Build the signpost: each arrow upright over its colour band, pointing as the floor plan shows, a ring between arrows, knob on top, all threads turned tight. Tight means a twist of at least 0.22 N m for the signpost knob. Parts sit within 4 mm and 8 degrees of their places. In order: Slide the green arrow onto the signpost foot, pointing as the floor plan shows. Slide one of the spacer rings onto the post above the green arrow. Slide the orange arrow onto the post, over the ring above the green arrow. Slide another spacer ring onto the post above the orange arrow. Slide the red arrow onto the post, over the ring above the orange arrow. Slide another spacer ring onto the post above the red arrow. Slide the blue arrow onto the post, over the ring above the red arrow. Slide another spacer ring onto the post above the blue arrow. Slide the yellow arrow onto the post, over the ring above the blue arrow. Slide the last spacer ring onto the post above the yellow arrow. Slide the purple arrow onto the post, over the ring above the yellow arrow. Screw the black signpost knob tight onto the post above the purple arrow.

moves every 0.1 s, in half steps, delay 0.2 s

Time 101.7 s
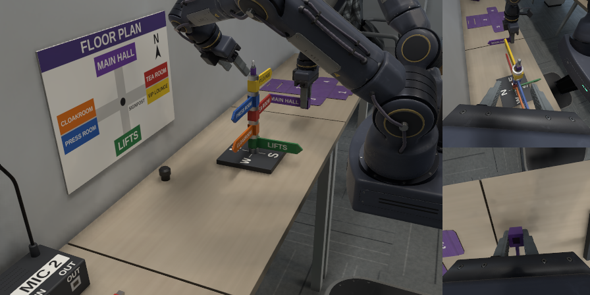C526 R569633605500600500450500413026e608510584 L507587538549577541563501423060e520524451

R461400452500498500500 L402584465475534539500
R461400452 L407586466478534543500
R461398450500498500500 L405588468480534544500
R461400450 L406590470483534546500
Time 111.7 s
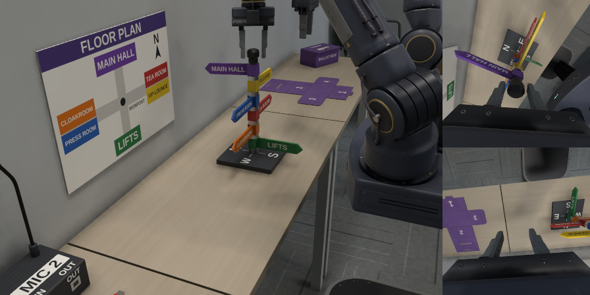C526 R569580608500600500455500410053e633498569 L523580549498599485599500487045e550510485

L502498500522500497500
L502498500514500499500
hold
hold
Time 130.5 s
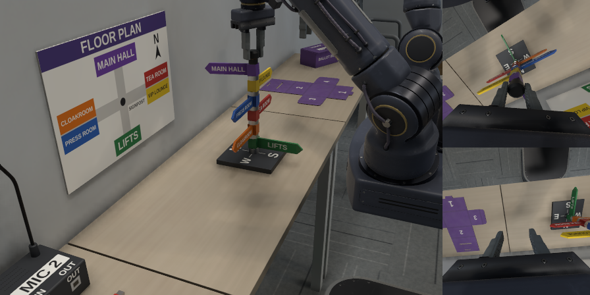C526 R569580608500600500455500410053e633498568 L522580550500600500406500467033e533516472

L501500498500616500500
L501500498500614500500
L501500498500616500500e476526502
L501500498500616500500
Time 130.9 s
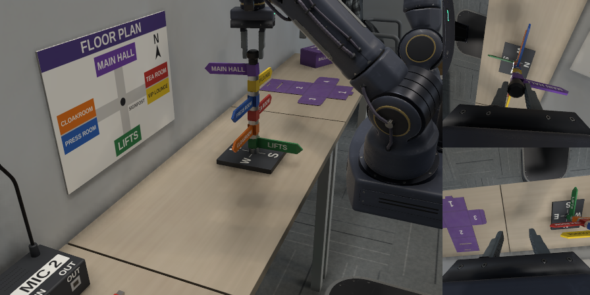C526 R569580608500600500455500410053e633498568 L522580550500600500411500546033e528520471

L501500498500616500500
L501500498500614500500
L501500498500614500500e480526503
L501500498500616500500
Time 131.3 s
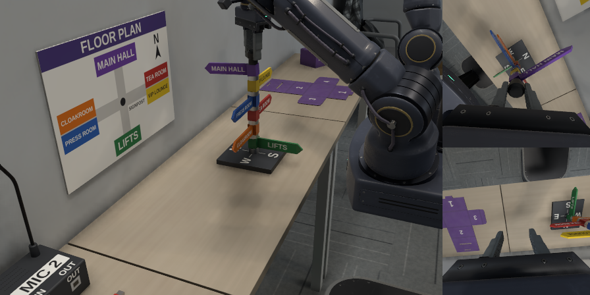C526 R569580608500600500455500410053e633498568 L522580550500600500473500596033e524524471

L501500498500614500500
L501500498500614500500
L501500498500614500500e483526504
L501500498500612500500
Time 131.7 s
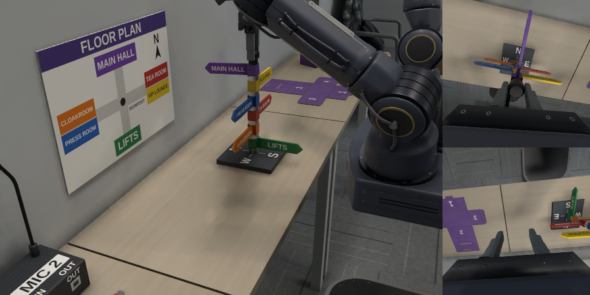C526 R569580608500600500455500410053e633498568 L522580550500600500553500585033e521529472

L501500498500590500500
L501500498500546500500
hold
hold
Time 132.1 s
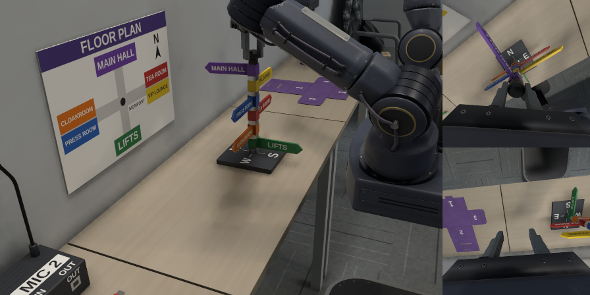C526 R569580608500600500455500410053e633498569 L522580550500600500592500540033e519532472

L501500498500500500512
hold
hold
hold
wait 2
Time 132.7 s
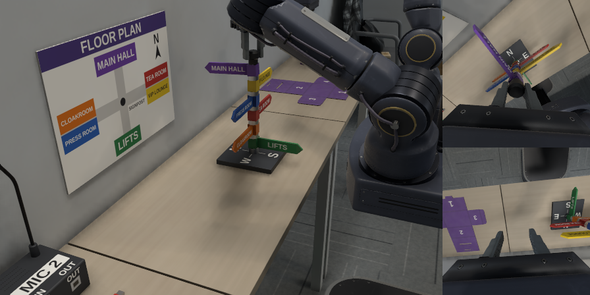C526 R569580608500600500455500410053e633498569 L522580550500600499592500539045e519533472

L501498498502492500500
L501498498502454500500
L501498498500412500500e508488498
L501498498500392500500
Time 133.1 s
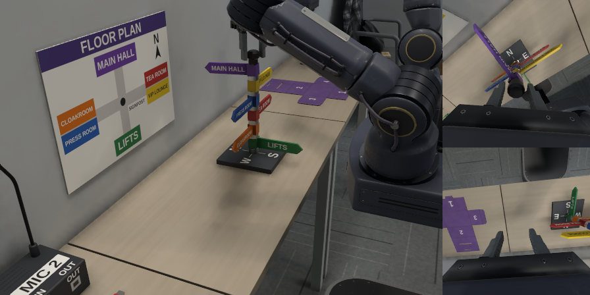C526 R569580608500600500455500410053e633498569 L522580550500600500586500551045e519532472

L501498498500388500500
L501498498500384500500e514480499
L501498498500384500500
L501498498500386500500
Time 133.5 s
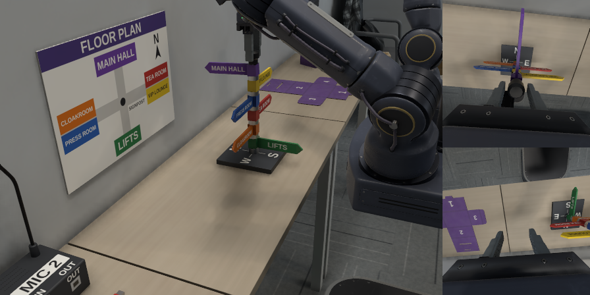C526 R569580608500600500455500410053e633498569 L523580550500600500524500597045e522528471

L501498498500388500500
L501498498500386500500e515484500
L501498498500388500500
L500498498500386500500
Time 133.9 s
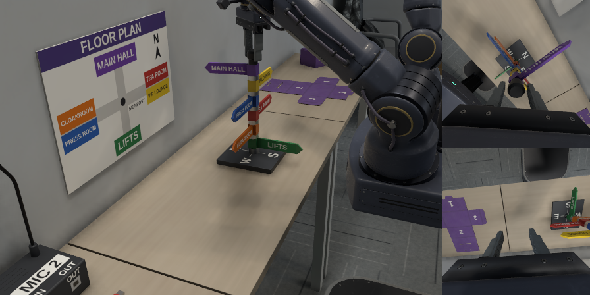C526 R569580608500600500455500410053e633498569 L523580550500600500445500584045e526523471

L501498498500386500500
L501498498500384500500
L501498498500386500500e517486504
L501498498500386500500
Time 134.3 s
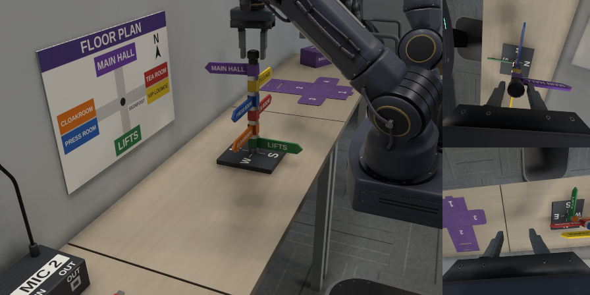C526 R569580608500600500455500410053e633498568 L522580550500600500401500517045e530519472

L501500498500386500500
L501498498500388500500
L501498496500384500500
L501498498500384500500e517486504
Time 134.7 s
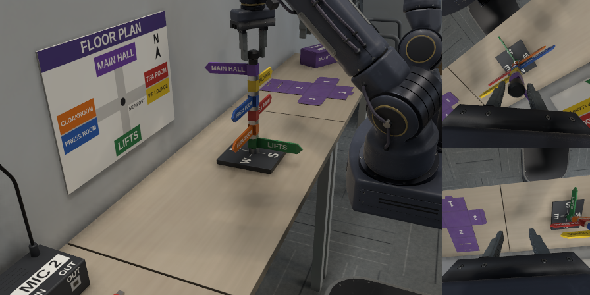C526 R569580608500600500455500410053e633498568 L523580550500600500420500440045e534515472

L501500498500386500500
L501500498500384500500
L500498498500386500500
L501498498500384500500
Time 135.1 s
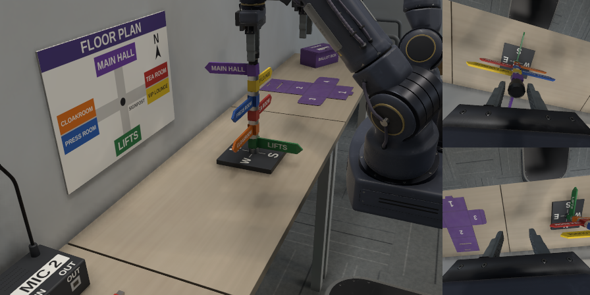C526 R569580608500600500456500410053e633498569 L523580550500600500490500400045e539512474

L501498498500384500500e518490506
L501498498500386502500
L499498496500386502500
L501498498500388500500
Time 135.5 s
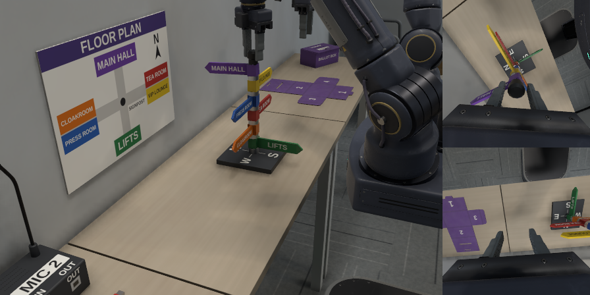C526 R569580608500600500455500410053e633498569 L522580550500600500567500426045e543509475

L501498498500394500500
L501498498500430500500
hold
hold
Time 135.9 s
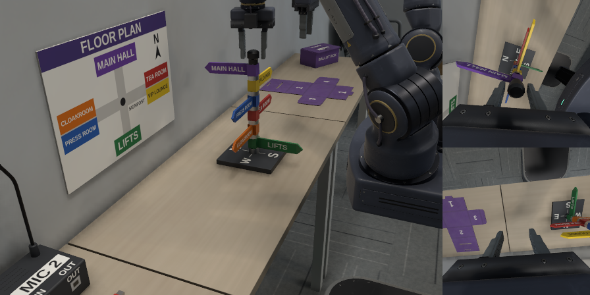C526 R569580608500600500455500410053e633498569 L523580550500600499599500486045e548507477

L501500498500500502460
L501500498500500500460
L501498498500500500460
hold
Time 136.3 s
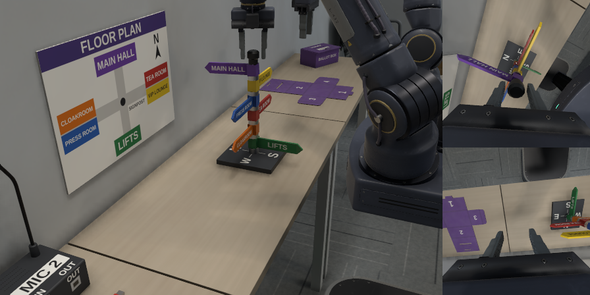C526 R569580608500600500455500410053e633498569 L523580550500600499599500488041e548507477

L501498496502502500466
hold
L501498496500508500500
L501498498500544500500
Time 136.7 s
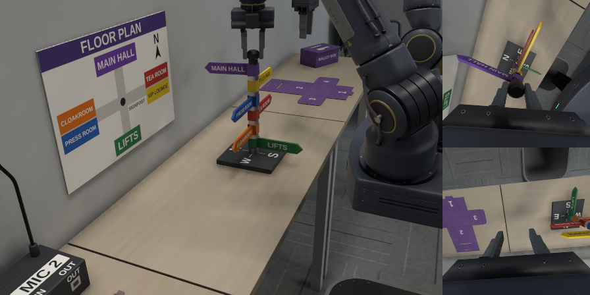C526 R569580608500600500455500410053e633498569 L522580550500600500599500487033e548507477

L501498498500586500500e475512492
L501498498500610500500
L501498496500616500500
L501498498500614500500
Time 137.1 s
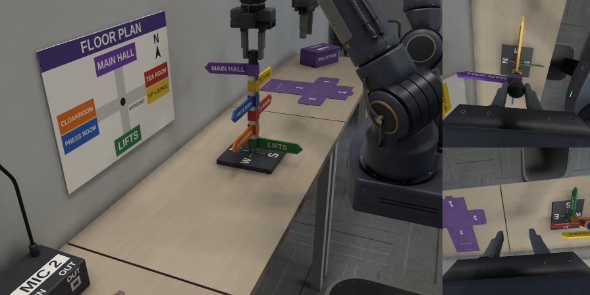C526 R569580608500600500455500410053e633498568 L523580550500600500580500440033e544509475

L500498498500614500500
L500498498500614500500
L500498498500616500500e471518493
L500498498500614500500
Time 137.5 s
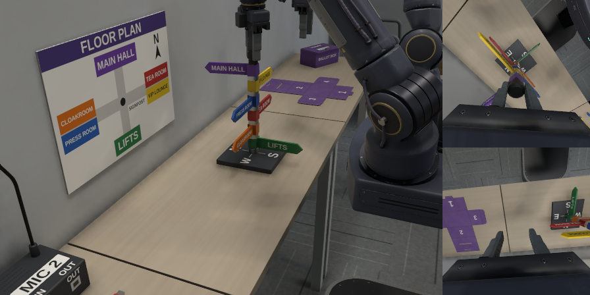C526 R569580608500600500455500410053e633498568 L523580550500600500511500401033e540511474

L500498498500612500500
L500498498500616500500
L500498498500614500500
L500498498500616500500e472522497
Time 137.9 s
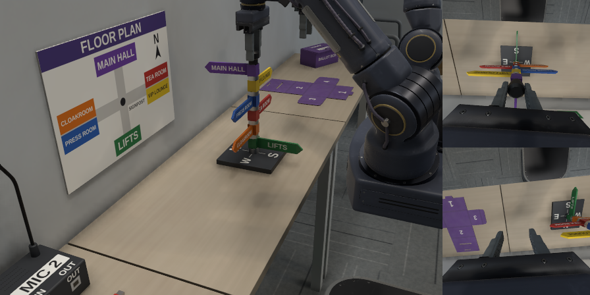C526 R569580608500600500455500410053e633498569 L523580549500600500435500424033e535514472

L500498500500614500500
L502498500500616500500
L502498500500614500500
L502498500500614500500
